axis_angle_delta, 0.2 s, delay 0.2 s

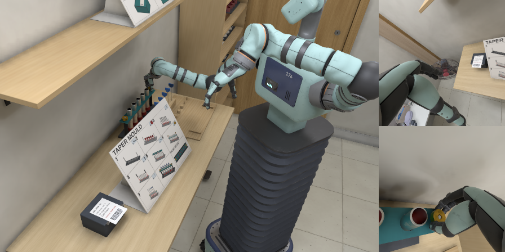R 309 -672 128, 1 1 -100, -3 -100 -1, 21, tips 12 23 104, 20 56 105, 6 58 105. L 440 114 551, 0 0 -100, -100 0 0, 81, tips 13 10 103, 18 -89 104, 3 -90 105. Base. Camera 949 743 1067, -43 -67 -61, -86 51 5

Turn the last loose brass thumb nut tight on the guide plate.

right position: -0.1 -0.1 -0.1; rotation: -0.11 0.08 0.99 6.6; gripper: 2.4; thumb: 0.0 -0.2 0.0; index: 0.0 0.1 0.0; middle: 0.0 0.2 0.0
left position: 0.0 -0.1 0.0
base: 0.0 0.0 0.0
